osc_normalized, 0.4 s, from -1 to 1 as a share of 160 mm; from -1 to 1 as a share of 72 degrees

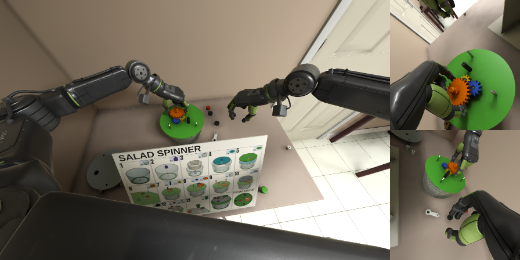R 454 -102 183, 0 0 -100, 36 93 0, 26, tips 15 26 124, 24 67 126, 7 67 126, -10 40 66, -21 39 59. L 491 151 130, 1 0 -100, -27 96 0, 36, tips 15 -12 124, 16 -84 125, 7 -43 67, -9 -40 59, -21 -39 53. Base. Head 9 56. Camera 94 11 605, 55 8 -83, 15 -99 0

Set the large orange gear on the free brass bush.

[0.000, 0.000, 0.000, 0.000, 0.000, 0.000, 0.46, 0.000, 0.000, 0.000, 0.000, 0.000, 0.000, 0.000, 0.000, 0.000, 0.000, 0.000, 0.000, 0.000, 0.000, 0.000, -0.006, -0.001, 0.020, 0.000, 0.000, 0.000, 0.56, 0.000, 0.000, 0.000, 0.000, 0.000, 0.000, 0.000, 0.000, -0.015, -0.003, -0.006, -0.007, -0.003, -0.006, -0.004, 0.000, 0.000, 0.000, 0.000, 0.000]
